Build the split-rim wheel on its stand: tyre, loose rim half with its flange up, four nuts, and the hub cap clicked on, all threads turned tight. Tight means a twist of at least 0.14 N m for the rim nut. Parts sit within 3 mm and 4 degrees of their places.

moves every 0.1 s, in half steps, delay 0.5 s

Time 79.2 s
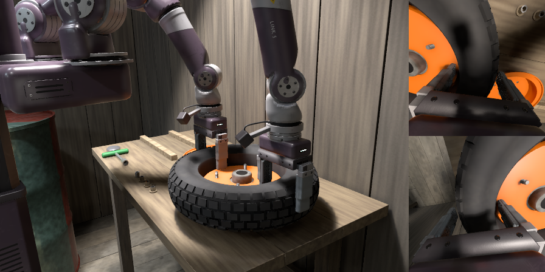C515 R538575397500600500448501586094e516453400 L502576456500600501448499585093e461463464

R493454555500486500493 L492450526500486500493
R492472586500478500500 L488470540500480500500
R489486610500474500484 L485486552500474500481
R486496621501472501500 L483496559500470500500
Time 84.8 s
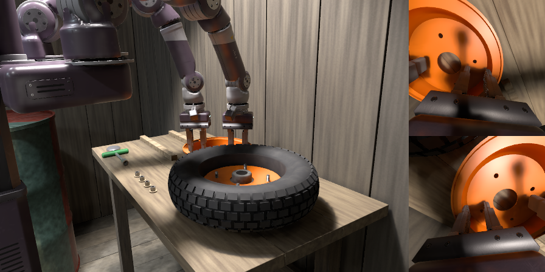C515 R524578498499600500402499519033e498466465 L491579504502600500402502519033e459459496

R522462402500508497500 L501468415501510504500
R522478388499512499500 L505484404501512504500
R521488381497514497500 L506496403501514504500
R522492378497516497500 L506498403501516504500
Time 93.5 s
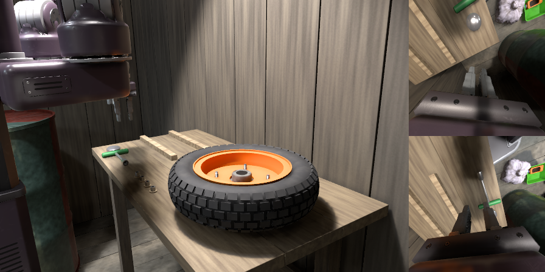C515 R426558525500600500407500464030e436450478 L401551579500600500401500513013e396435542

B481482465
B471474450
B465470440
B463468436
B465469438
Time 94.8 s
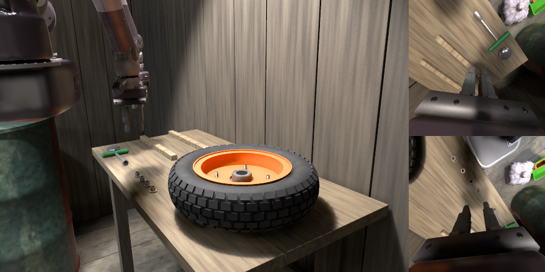C515 R444557482500600501400500494030e439451435 L436551541500600501409500542013e422435508

hold
hold
hold
hold
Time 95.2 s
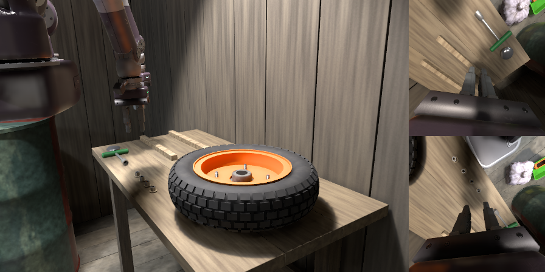C515 R445558483500600500400500494030e440451435 L437552542500600500409500542013e421435508

R499502499
R496518496
R494540497500502500500
R492572497500506500500
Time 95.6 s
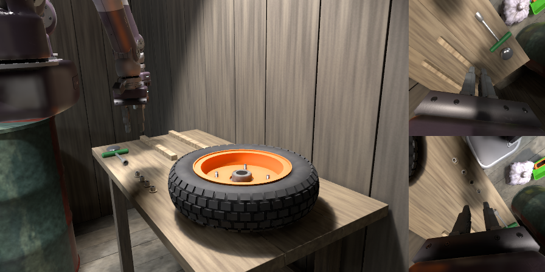C515 R445558483500600500400500494030e440450435 L436551542500600500409500542013e422435508

R490596498500506500500
R490596498501506499500
R493582498503504500500
R496556496
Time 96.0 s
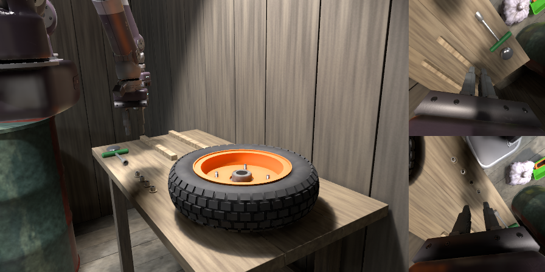C515 R444562483500600500400500495030e439454436 L436551542500600500409500542013e421435508

R499528496
R499510499
R499504499
hold
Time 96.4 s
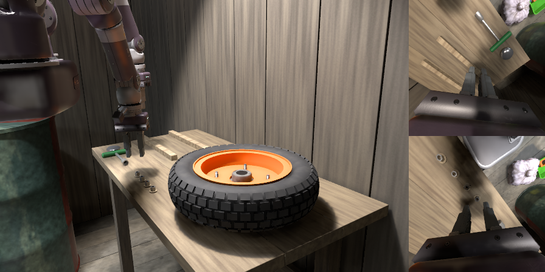C515 R443580483501600500400501499030e439467439 L437552542500600500409500542013e421435508

hold
hold
R500506497
R500514497
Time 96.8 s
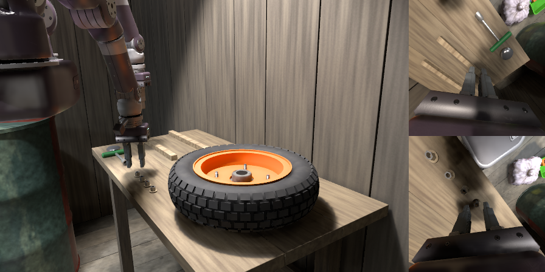C515 R443586483500600500400500499030e439474440 L437551542500600500409500542013e421435508

R500522497
R500528500
R500524500
R500518497
hold
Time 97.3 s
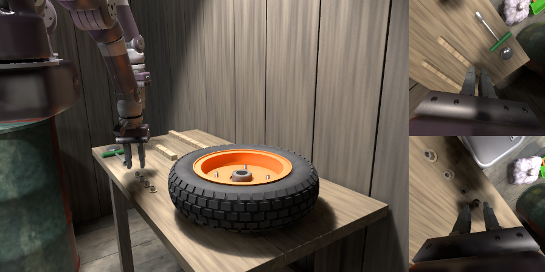C515 R443588483500600500400500499030e439476440 L436551542500600500409500542013e421435508

R499502496
hold
R499498499500500500477
R499498499
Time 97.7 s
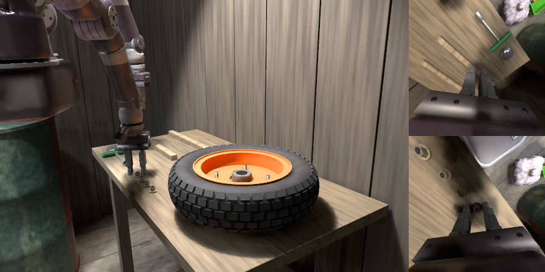C515 R443593483500600500400500499030e439481440 L437551542500600500409500542013e421435508

hold
hold
R500498497500500500495
hold
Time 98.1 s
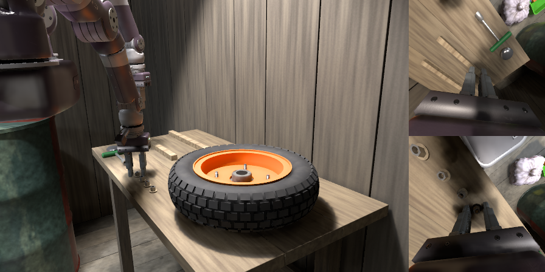C515 R443594483500600500400500499028e439482440 L437551542500600500409500542013e421435508

hold
R499490499
R500478497500498500500
R508460490500490500500
R519446480500478500500
R540436464500460500500
R556430449500442500500
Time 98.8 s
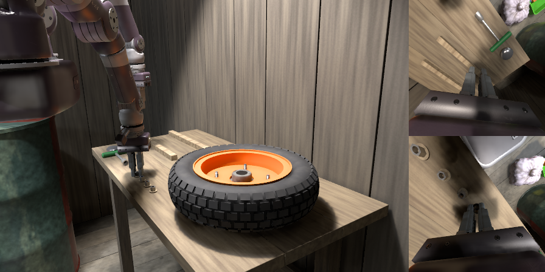C515 R443593483500600500400500499012e439481440 L437551542500600500409500542013e421435508

R568428438499428499500
R574428433499422499500
R576430431497420500500
R578432432497420500500
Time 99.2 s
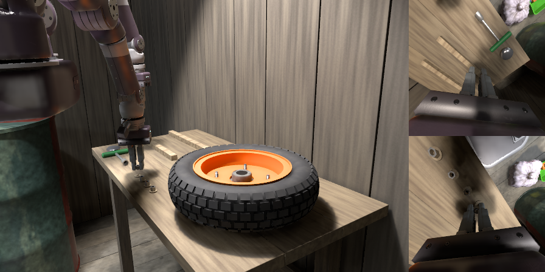C515 R446585481500600501401500488012e442469439 L436552542500600500409500542013e422435508

R580440430499420499500
R581452426499420499500
R586470422499420499500
R590484418499420499500
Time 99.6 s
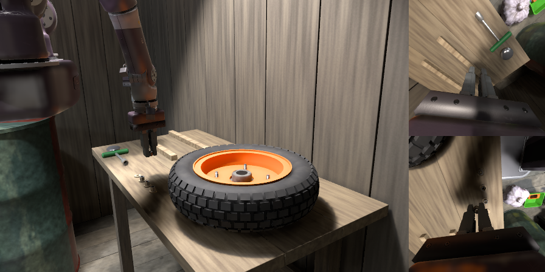C515 R461570468500600502421501439012e453452430 L437551542500600500409500542013e421435508

R593494415499420499500
R592500417499420499500
R580508427499430499500
R567518440499444499500
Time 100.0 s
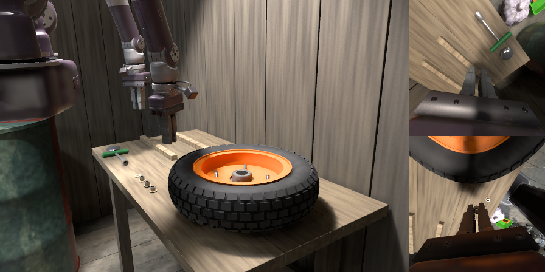C515 R476559455499600502461501408012e461443422 L437551542500600500409500542013e421435508

R542532460499464499500
R521540478500482497500
R508534490501492499500
R502522496
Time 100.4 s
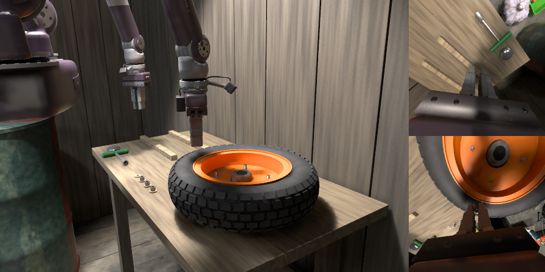C515 R498558437499600501525501403012e476441410 L437551542500600500409500542013e421435508

R500512497
R500506497500500500500
R499500499
hold
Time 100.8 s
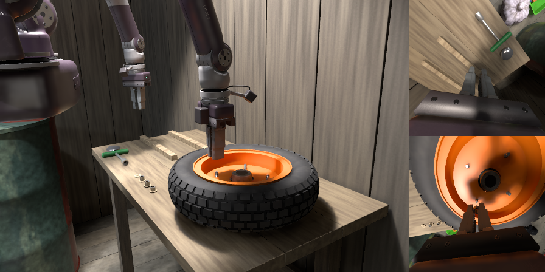C515 R506565430499600500547501411012e482447408 L437551542500600500409500542013e421435508

hold
hold
R496504498
R494510500
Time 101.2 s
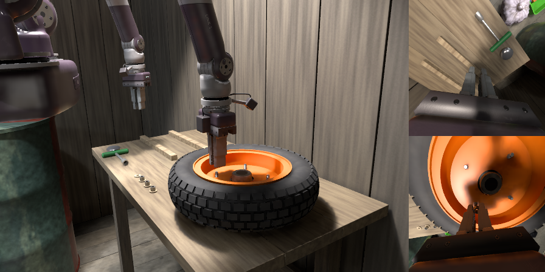C515 R506567430499600501547501412012e482449408 L436551542500600500409500542013e421435508

R494516500
R497518500
R499516499
R499510499
R497506497
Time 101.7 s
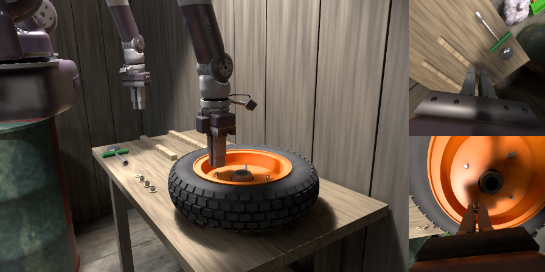C515 R505568430499600501547501412012e482450409 L437551542500600500409500542013e421435508

hold
hold
hold
R499502499
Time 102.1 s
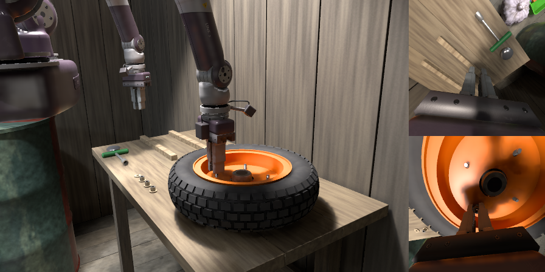C515 R505572431499600500547501412012e483453409 L437551542500600500409500542013e421435508

R499504499500508500500
R499504499500550500500
R499500499500594500500
R499498499500614500500
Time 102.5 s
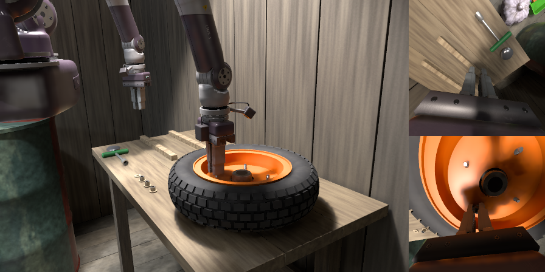C515 R505572431499600500547501412012e483453410 L437552542500600500409500542013e421435508

R500498497499618499500
R499500496499618499500
R497500497500618500500
R499498496499618501500
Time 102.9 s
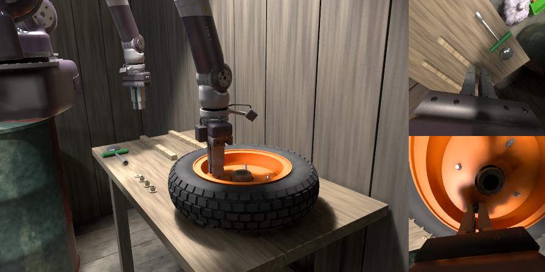C515 R505573431499600501514501401012e483454410 L437551542500600500409500542013e421435508

R499498496499620501500
R497498494499620501500
R497498494499620501500
R496498496499620501500
